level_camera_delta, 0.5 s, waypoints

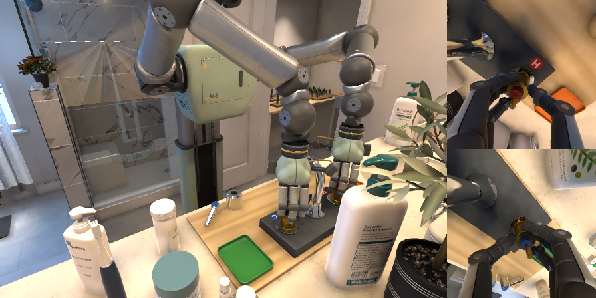R 156 383 464, -1 99 -14, -12 -14 -98, 28, tips 0 -18 144, 23 10 143, 0 28 147, -23 12 144. L 330 383 572, -5 99 -12, 38 13 92, 28, tips 0 18 144, 23 -13 144, 0 -28 147, -23 -10 143. Base. Camera 467, -1 41 91, 100 1 0

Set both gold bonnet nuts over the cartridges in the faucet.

R505501497500610501485t500521491i500499500m500468488r500493497 L504502496500610501485t500478490i500507497m500530488r500501499 B500500500
